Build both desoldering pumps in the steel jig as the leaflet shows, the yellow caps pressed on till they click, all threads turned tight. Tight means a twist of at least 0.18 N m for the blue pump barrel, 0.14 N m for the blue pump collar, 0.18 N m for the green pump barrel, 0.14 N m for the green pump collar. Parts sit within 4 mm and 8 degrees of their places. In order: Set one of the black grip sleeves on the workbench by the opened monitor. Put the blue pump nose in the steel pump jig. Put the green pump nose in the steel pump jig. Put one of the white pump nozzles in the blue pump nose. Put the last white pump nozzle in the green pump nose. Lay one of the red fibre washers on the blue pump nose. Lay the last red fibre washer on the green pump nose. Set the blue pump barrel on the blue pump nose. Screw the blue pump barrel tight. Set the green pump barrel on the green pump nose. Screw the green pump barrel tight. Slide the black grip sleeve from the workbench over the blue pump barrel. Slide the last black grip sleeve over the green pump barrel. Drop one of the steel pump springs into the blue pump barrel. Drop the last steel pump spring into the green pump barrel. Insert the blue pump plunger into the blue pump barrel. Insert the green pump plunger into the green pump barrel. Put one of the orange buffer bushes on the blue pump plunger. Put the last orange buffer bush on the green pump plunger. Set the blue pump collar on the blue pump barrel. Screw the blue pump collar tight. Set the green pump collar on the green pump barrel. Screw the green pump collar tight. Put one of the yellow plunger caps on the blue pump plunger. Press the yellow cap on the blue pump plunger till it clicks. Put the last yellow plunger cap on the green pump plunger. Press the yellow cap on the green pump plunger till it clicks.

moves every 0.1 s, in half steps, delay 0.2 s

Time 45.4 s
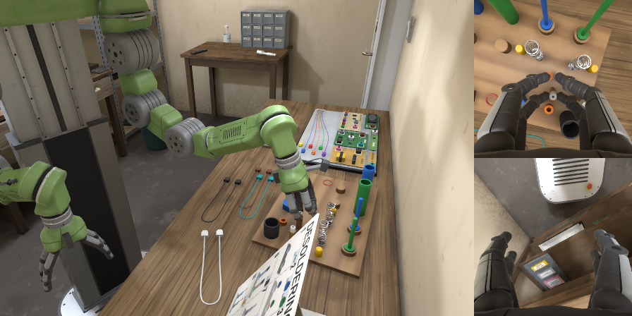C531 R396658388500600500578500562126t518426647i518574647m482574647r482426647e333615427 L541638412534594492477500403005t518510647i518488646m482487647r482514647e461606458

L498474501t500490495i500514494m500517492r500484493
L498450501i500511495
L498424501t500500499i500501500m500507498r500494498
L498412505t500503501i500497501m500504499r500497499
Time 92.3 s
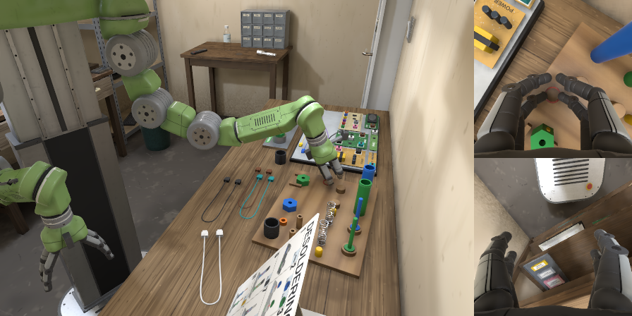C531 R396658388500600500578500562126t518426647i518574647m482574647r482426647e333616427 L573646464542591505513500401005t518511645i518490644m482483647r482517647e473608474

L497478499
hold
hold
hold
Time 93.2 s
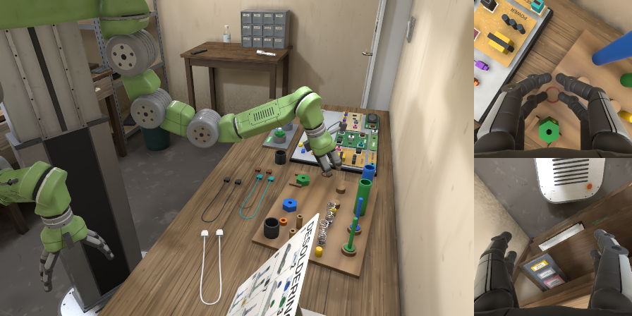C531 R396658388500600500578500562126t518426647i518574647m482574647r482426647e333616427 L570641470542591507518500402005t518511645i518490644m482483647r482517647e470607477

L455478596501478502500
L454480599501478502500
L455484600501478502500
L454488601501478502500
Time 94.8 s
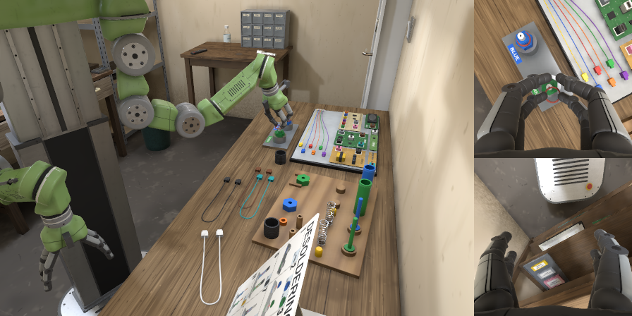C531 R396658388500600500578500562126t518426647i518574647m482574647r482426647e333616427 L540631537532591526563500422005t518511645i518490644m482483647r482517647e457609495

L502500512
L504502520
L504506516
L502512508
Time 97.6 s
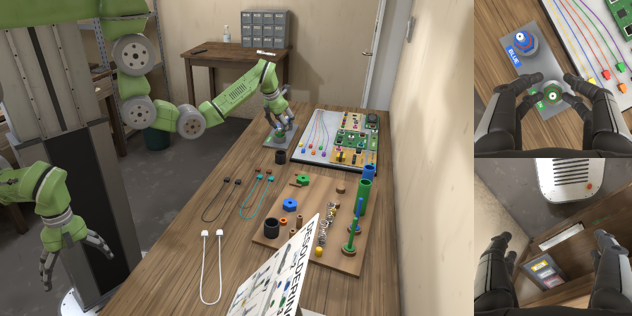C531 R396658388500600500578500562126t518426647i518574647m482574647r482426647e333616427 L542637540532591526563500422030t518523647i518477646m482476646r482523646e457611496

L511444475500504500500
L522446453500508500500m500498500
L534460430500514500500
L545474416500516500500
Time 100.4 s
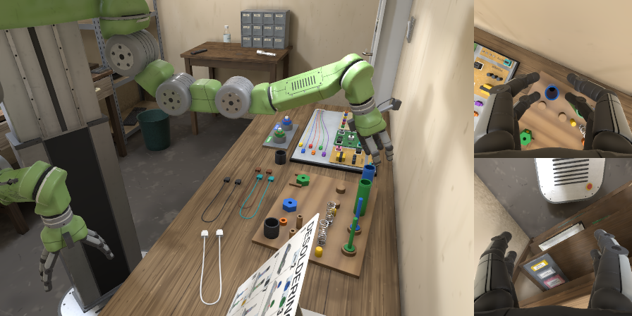C531 R396658388500600500578500562126t518426647i518574647m482574647r482426647e333616427 L595616444542591501503500400042t518529647i518471646m482471646r482529646e497578463

hold
L497496502
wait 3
L496516500
L497532502
L497542502
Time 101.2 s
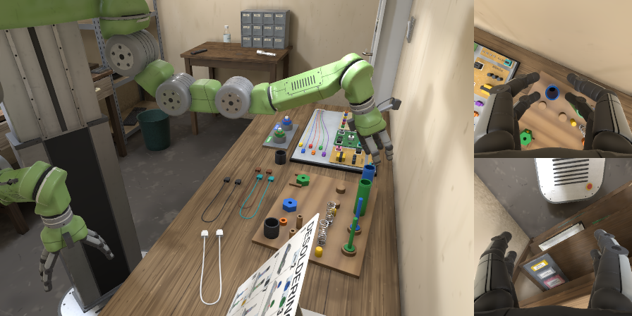C531 R396658388500600500578500562126t518426647i518574647m482574647r482426647e333616427 L595616444542591501503500400042t518529647i518471646m482471646r482529646e496579463

L498540501
L497532499
L497518499
L496508500
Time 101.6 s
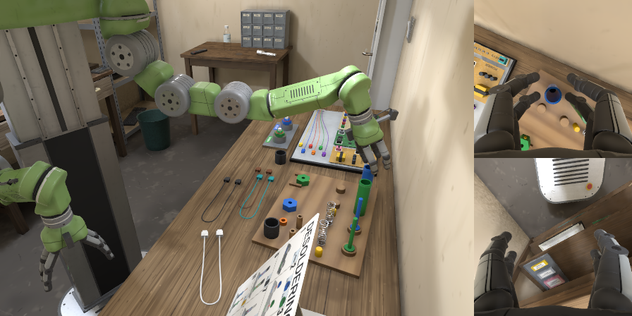C531 R396658388500600500578500562126t518426647i518574647m482574647r482426647e333616427 L595625444542591501503500400042t518529647i518471646m482471646r482529646e495583463

hold
hold
hold
Lt500497500i500502500m500503500r500498500
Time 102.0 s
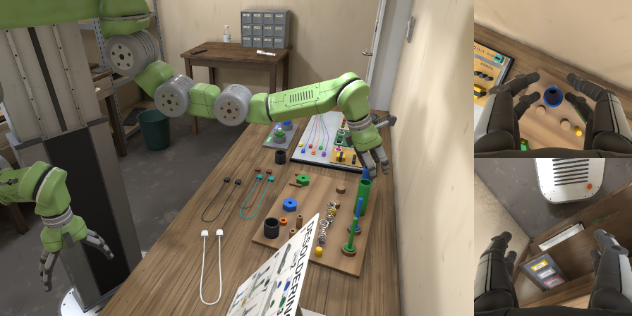C531 R396658388500600500578500562126t518426647i518574647m482574647r482426647e333616427 L595627444542591501503500400042t518529647i518471646m482471646r482529646e495584463

Lt500491500i500508500m500508500r500492500
Lt500498500i500503500m500503500r500497500
Lt500493498i500511498m500510498r500489498
Lt500496500i500503500m500503500r500497500
Li500504500m500504500r500496500
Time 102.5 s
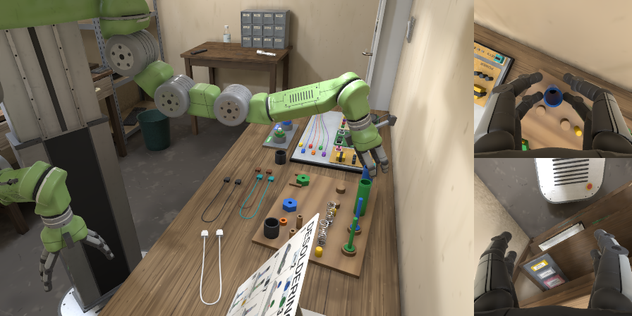C531 R396658388500600500578500562126t518426647i518574647m482574647r482426647e333616427 L595627444542591501503500400031t518524646i518477646m482477646r482524646e495584463

Lt500501500
Lt500495498i500510497m500512496r500488496
Lt500489495i500518493m500520492r500480492
Lt500487495i500519492m500523491r500477491
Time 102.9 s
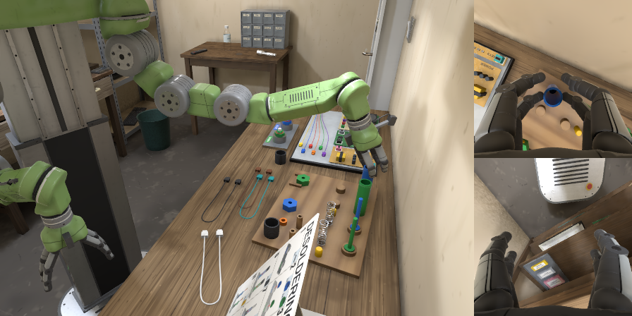C531 R396658388500600500578500562126t518426647i518574647m482574647r482426647e333616427 L595627444542591501503500400017t518518645i518485645m482479646r482522646e495584463

Li500512495
Lt500498499i500504499m500521492
L498494501t500510505i500484507m500502501r500497501
L498486501
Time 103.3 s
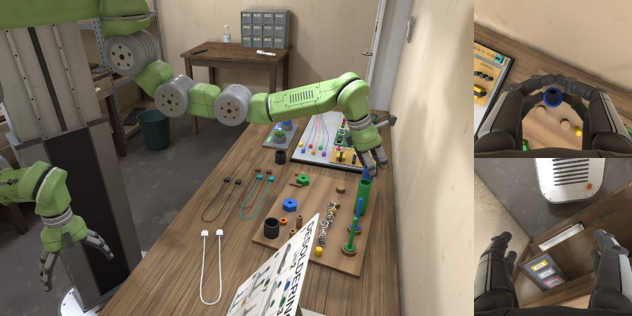C531 R396658388500600500578500562126t518426647i518574647m482574647r482426647e333616427 L595627444542591501503500400000t518509642i518497640m482479646r482521646e495584463

L497478499m500503501r500496501
L496468500t500502501m500505500r500495500
L496462505m500506499r500494499
L491450517500496500500m500507498r500493498
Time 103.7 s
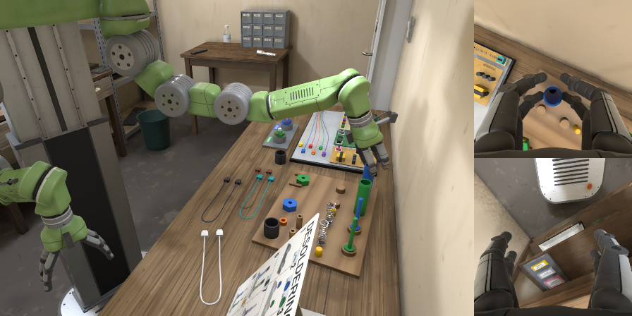C531 R396658388500600500578500562126t518426647i518574647m482574647r482426647e333616427 L595623444542591501503500400021t518519647i518482647m482478648r482522648e496582463

L485444534500492500500
L476454559500488500500m500507498r500492497
L468468582500484500500m500508498
L463478594500482500500m500509497r500492497
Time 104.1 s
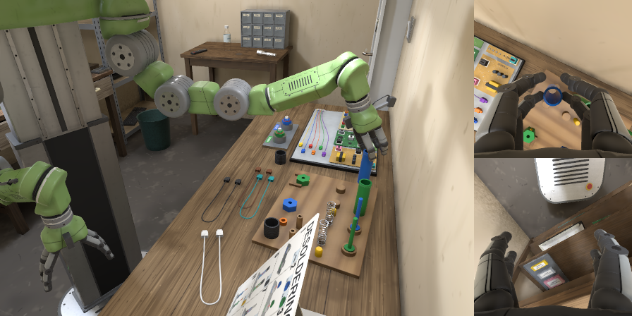C531 R396658388500600500578500562126t518426647i518574647m482574647r482426647e333616427 L593613451543590503508500400022t518519647i518481647m482478648r482522648e494581466

L461482599501480502500r500491497
L461486602501480502500m500510497
L461486599501480502500m500510497r500490497
L461488599501480502500m500510496r500489496
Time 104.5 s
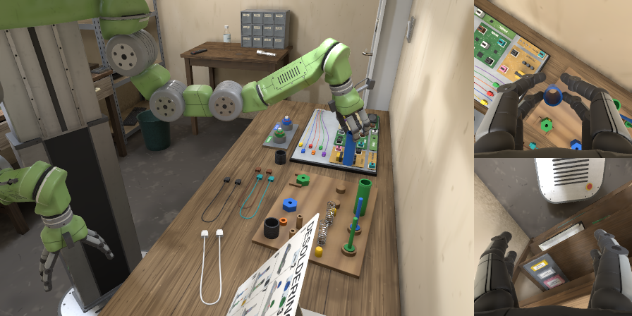C531 R396658388500600500578500562126t518426647i518574647m482574647r482426647e333616427 L585609472542590508521499402022t518519647i518481647m482478648r482522648e489585475

L460490600501480502500m500511496
L461494602501478502500r500488496
L462496601500480500500m500512496r500488496
L461498602500480500500
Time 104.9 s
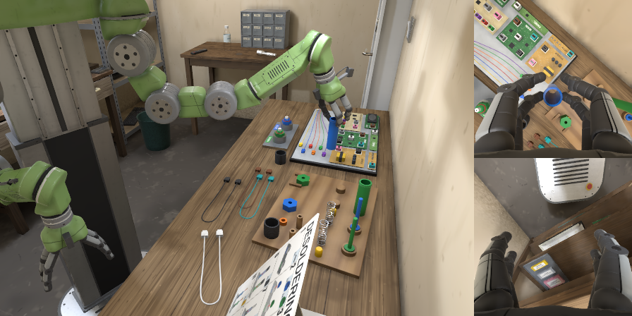C531 R396658388500600500578500562126t518426647i518574647m482574647r482426647e333616427 L576607497540591515538499407022t518519647i518481647m482478647r482521647e485588483

L460498600501480502500m500513496r500487496
L461496599503480501500
L461496599503480501500r500486495
L461498599500480500500m500514495
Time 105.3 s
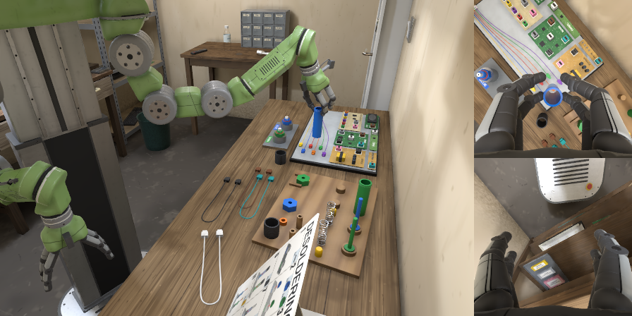C531 R396658388500600500578500562126t518426647i518574647m482574647r482426647e333616427 L568607519537590521551499414022t518519647i518481647m482479647r482521647e480590492

L461496599500480500500
L461496599500480500500m500515495r500485495
L461498599501480502500
L461498599501480502500m500515495r500484495
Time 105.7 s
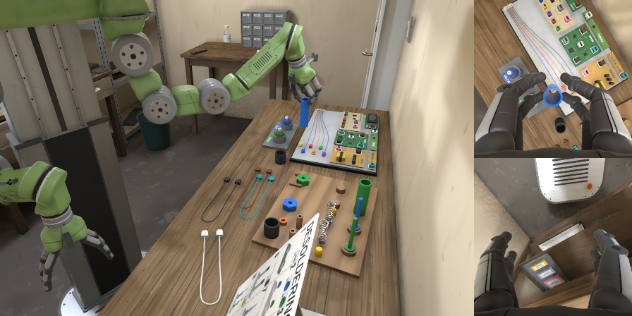C531 R396658388500600500578500562126t518426647i518574647m482574647r482426647e333616427 L561607538534591525561499421022t518519647i518481647m482479647r482521647e477590500

L462496597502480499500m500516495
L467498585502482499500r500484494
L473500570500486500500m500517495r500483494
L481510545500490500500m500517494
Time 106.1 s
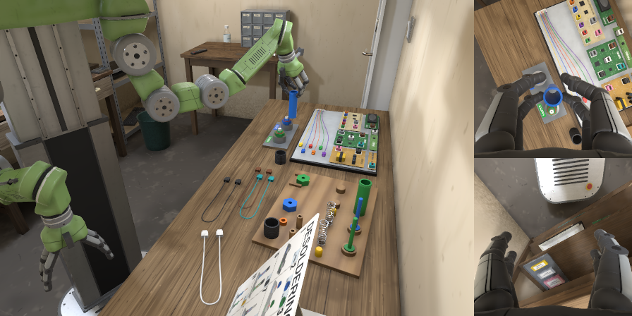C531 R396658389500600500578500562126t518426647i518574647m482574647r482426647e333616427 L553607560529591530573499431022t518519647i518481647m482479647r482521647e476589509

L489520522r500482494
L495514507m500518494
hold
Lm500519494r500481494
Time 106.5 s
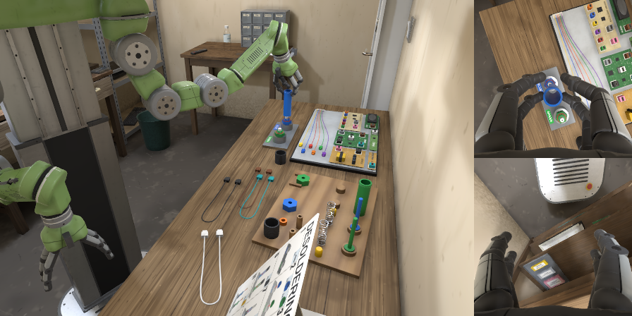C531 R396658389500600500578500562126t518426647i518574647m482574647r482426647e333616427 L551610565528591531575499434022t518519647i518481647m482479647r482521647e475590511

Lm500519493r500481493
hold
Lm500520493r500480493
L498500505
L503500517r500479493
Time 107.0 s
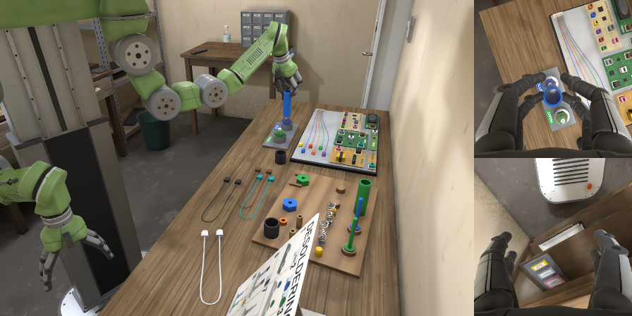C531 R396658389500600500578500562126t518426647i518574647m482574647r482426647e333616427 L551610565528591531575499434022t518519647i518481647m482479647r482521647e475590511

L502504520m500521492r500479492
L501508513
L498512505r500478492
L497512499m500522492
